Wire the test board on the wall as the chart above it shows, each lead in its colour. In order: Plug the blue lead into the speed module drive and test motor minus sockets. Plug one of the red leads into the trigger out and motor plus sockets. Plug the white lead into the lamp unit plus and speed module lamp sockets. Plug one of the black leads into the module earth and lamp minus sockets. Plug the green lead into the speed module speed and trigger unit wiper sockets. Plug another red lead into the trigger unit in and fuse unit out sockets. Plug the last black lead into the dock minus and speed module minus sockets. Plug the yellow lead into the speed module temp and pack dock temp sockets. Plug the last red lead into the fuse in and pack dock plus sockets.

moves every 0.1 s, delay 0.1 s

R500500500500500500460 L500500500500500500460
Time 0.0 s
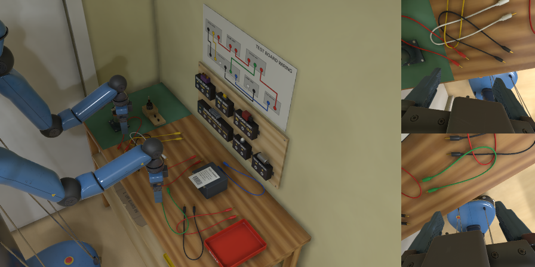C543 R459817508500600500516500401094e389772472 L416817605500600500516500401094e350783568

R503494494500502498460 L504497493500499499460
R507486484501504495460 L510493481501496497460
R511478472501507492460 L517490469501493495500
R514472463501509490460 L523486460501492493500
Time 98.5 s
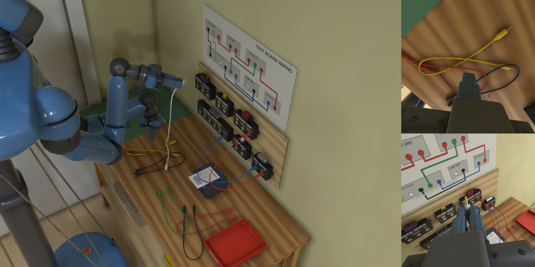C543 R484733569594535504505500400010e415781527 L448835603500600502597500475000e373794577

L502499495485489502500
L502499494485489501500
L503499494485489501500
L504499495485489500500
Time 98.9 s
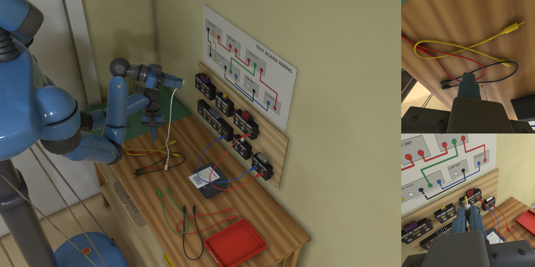C543 R484733569594535504505500400010e415781527 L448835601498598482600500490000e377791582

L504498495485489499500
L504498495485489499500
L504498495485489498500
L504498496485489497500
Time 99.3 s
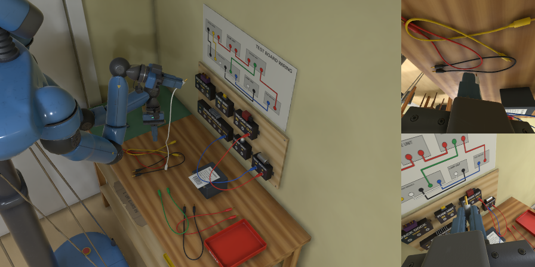C543 R484733569594535504505500400010e415781527 L450834598503591460600500507000e378790586

L504498496485489497500
L505498496485489496500
L505498496486489495500
L505497496486488495500
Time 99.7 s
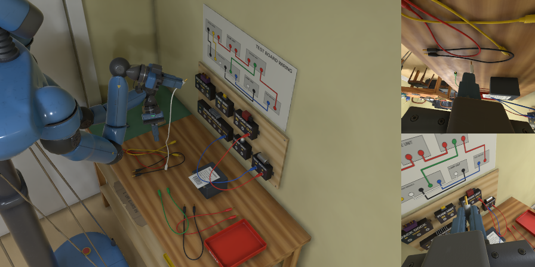C543 R484733569594535504505500400010e415781527 L452834596514580441597500524000e376790589

L506497496486488495500
L506497497486489494500
L505497498487490493500
L504497499489491494500
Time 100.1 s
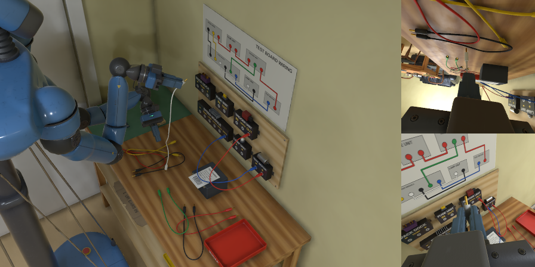C543 R484733569594535504505500400010e415781527 L455832595533561428591500542000e371792589

L504497498492493495500
L502499499495496497500
hold
hold
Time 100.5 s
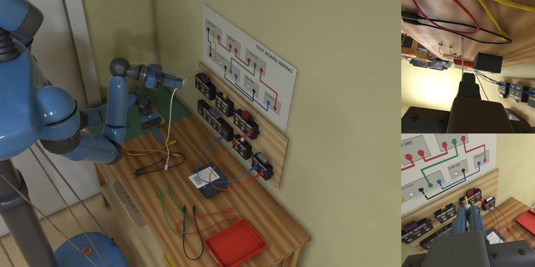C543 R484733569594535504505500400010e415781527 L457831594545549425586500552000e368793588

hold
L501507496501503500538
L502516492502507501500
L504526489502512501500
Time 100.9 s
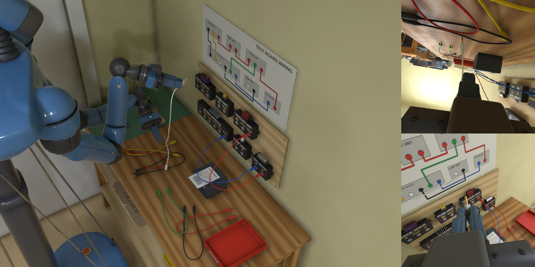C543 R484733569594535504505500400010e415781527 L457833593544549425586500550000e369793588

L505531486503514501500
L506530482503513501500
L507525478502510501500
L507516476501505500500
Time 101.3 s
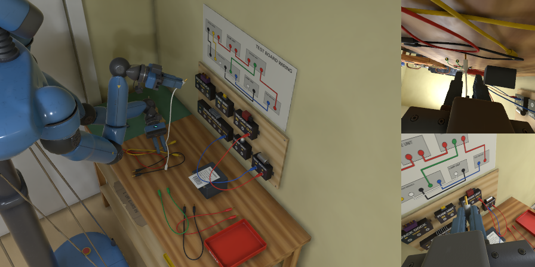C543 R484733569594535504505500400010e415781527 L459845587528552419594500533029e380787592

L507510476501502500500
L506506479
L505504483
L503503487
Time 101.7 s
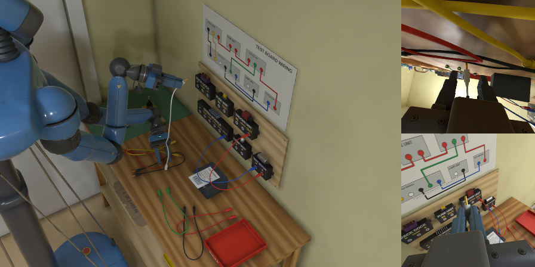C543 R484733569594535504505500400010e415781527 L461850578524553419596500528038e384786590

L503502491
hold
hold
hold
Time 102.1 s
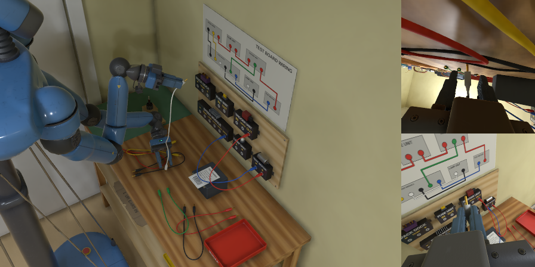C543 R484733569594535504505500400010e415781527 L463852573524553419596500528038e384786588

L500500500500500500462
hold
hold
hold
hold
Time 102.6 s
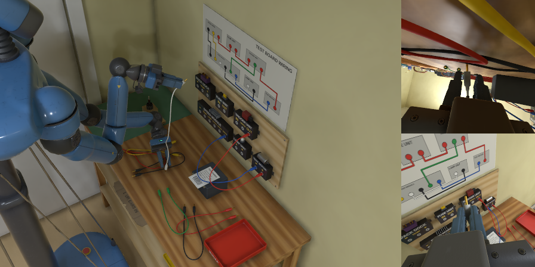C543 R484733569594535504505500400010e415781527 L463852573524553419596500528024e384786588

hold
R500502500 L500498500
R503513499500498503500 L500488500
R506526497500496506500 L500475500
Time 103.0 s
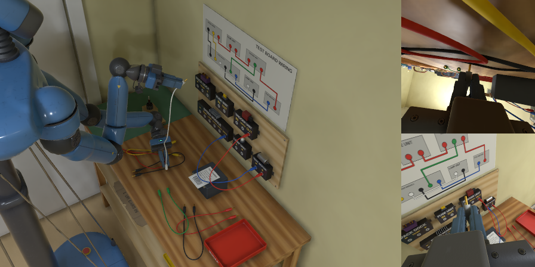C543 R484733569594535504505500400010e415781527 L463851573524553419596500528011e384786588

R509539494499494509500 L500463499
R511549492498492512500 L500456500501501500500
R512552492498492513500 L503456503505503501500
R512552492498492513500 L507460507508505503500
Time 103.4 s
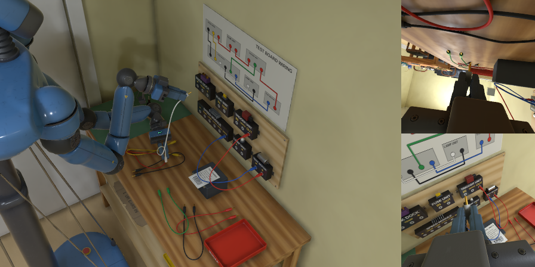C543 R488749567588547512513500401010e416787517 L463837573524554420596500528011e379790585

R512553493498492512500 L510472511512507504500
R512553493497492512500 L513485514514508504500
R511552492497492512500 L513492514516509503500
R511552492496492512500 L513494514517509503500
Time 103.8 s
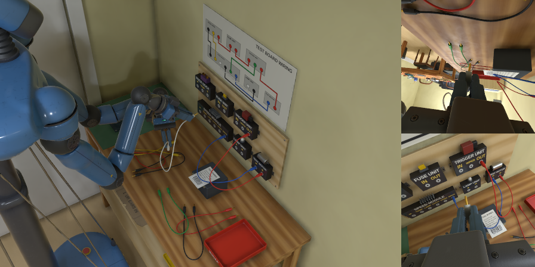C543 R493773563575563520525500403010e417792505 L467824578514568428598500519011e386785587

R510552492496492512500 L512495515517508502500
R510551492496492512500 L512495515516508502500
R511551491495491511500 L513495516516508501500
R511551491495491511500 L514494516517508500500
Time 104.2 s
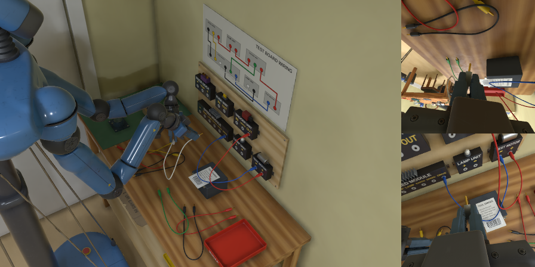C543 R497793560562575524535500406010e417795497 L472823583504583444600500507011e396778587

R512550492495492511500 L514494516517508500500
R514547495495493510500 L514494515517509500500
R521538501495494508500 L512493514516509499500
R528528508496496506500 L510493513516509498500
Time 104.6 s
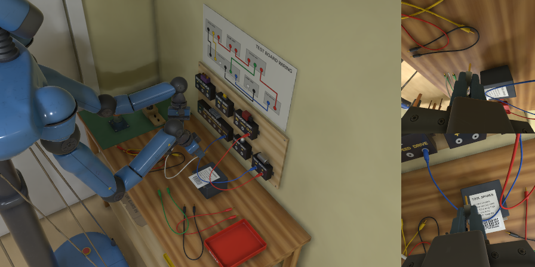C543 R503819557543587524548501412010e420795494 L479820591498595470600500493011e404771586

R532515516498498503500 L505493511516509498500
R534505521499499501500 L502491508515510497500
R535500522 L499490506515510497500
R534498522 L497490505515510497500
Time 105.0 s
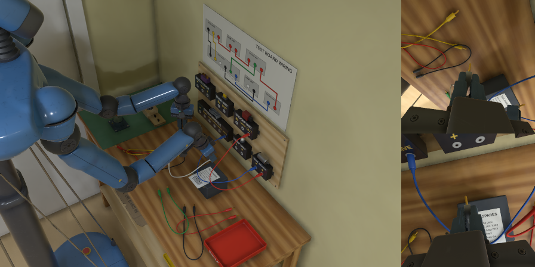C543 R515827561536590523552501414010e433788502 L482817595498600490598500480011e406771582

R531497519 L497490505514511496500
R525497516 L498491504514511495500
R514498510 L499491505514511495500
R505498504 L499492505514511495500
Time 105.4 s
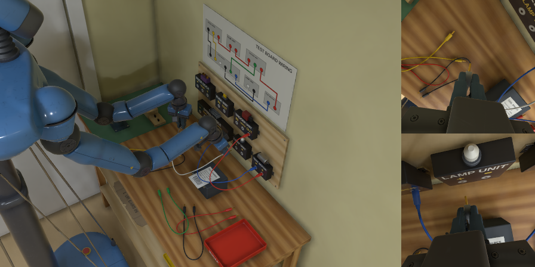C543 R530827570536591522552500414010e445777510 L481813598505599512594500465011e402776577

L501496506512512494500
L504501507511513493500
L506506509510514494500
L509512510509515494500
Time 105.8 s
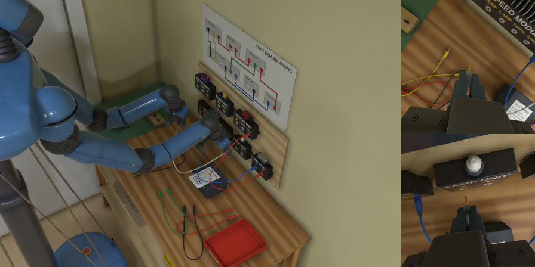C543 R532827571537590522552500414010e446776511 L482811601520593530584500446011e396782573

L511517511507516494500
L513521512506517494500
L516523514505517495500
L519523515504516495500
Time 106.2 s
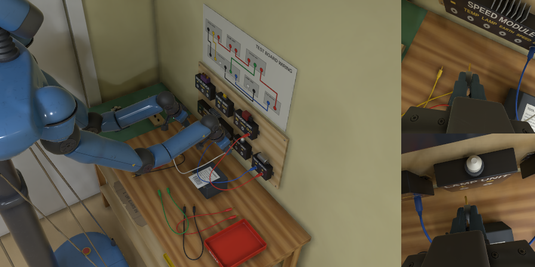C543 R532827571537590522552500414010e446776511 L486816605533588534571500430011e390786574

L526518518503513495500
L531512521502509497500
L529506519500505498500
L522502514
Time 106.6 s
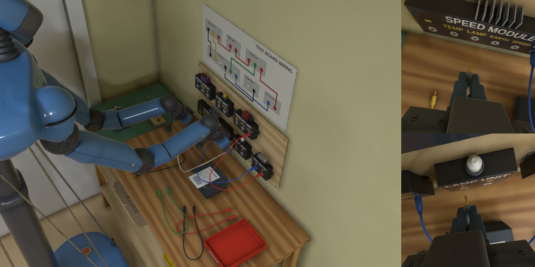C543 R532827571537590522552500414010e446776511 L498826613547583530553501415011e393783578

L512499507500500500500
hold
hold
hold
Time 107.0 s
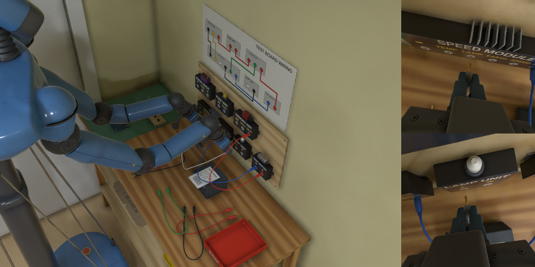C543 R532827571537590522552500414010e446776511 L504827617548583529552500415011e399778581

L500500500
R503500502 L503500503
R506500504500500499500 L506500505500500499500
R506500504 L506500505
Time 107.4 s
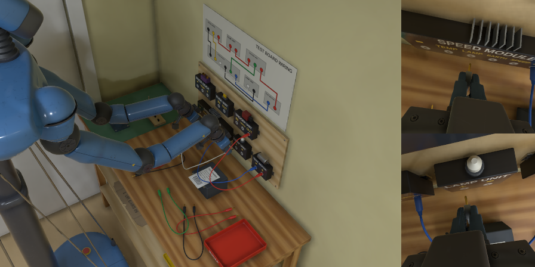C543 R532827572537590522552500414010e447776511 L505827617548583529552500415011e399778581

R505500504 L505500504
R505499503 L505499503
R505499503 L505499503
R504500502501500500500 L504500503
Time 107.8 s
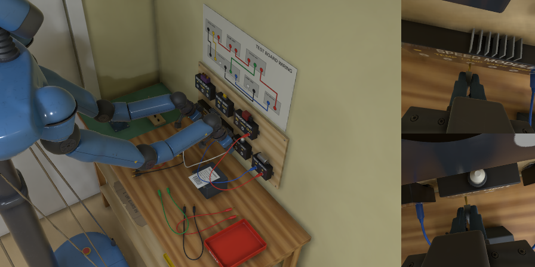C543 R535827573537590522552500414010e449773513 L507827619549582529552500415011e402775582

R503499502 L504500503
R503499502
hold
hold
